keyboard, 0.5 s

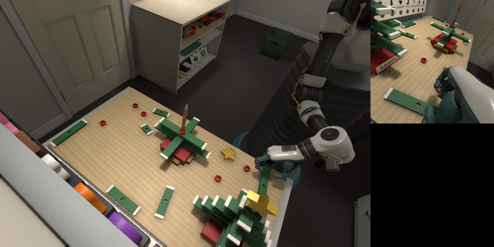R 351 570 268, -15 94 -32, -91 -1 41, 24, tips 16 20 107, 16 74 108, 6 43 74, -10 40 66, -21 39 60. Base. Camera 637, 8 77 64, 99 -11 0

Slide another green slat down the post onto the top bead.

> d10 f10 s8 q1
